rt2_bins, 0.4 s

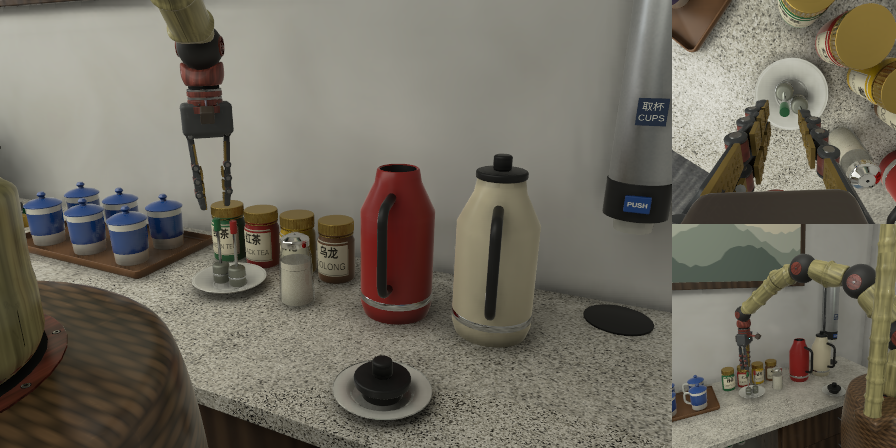R 699 323 186, 0 -1 -100, 70 -71 0, 32. Camera -94 -370 462, 84 45 -31, 47 -88 -2

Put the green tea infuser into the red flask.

0 128 127 122 128 128 128 193
